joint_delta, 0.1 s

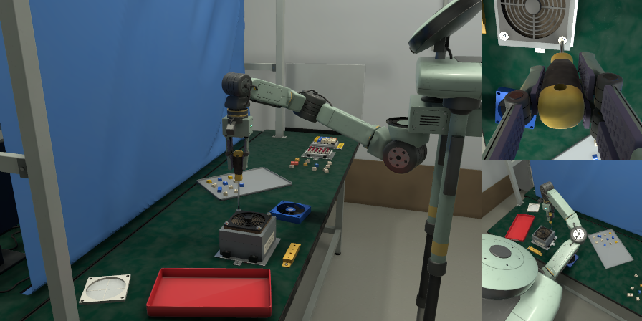R joints 20 108 -74 83 -73 107 -25, 717 219 266, 0 0 -100, 100 6 0, 30. Torso joints 605. Base. Camera 257 1463 712, 32 -89 -31, -94 -33 -2

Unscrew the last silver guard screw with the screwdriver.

R502496501502499500195491 B500500500
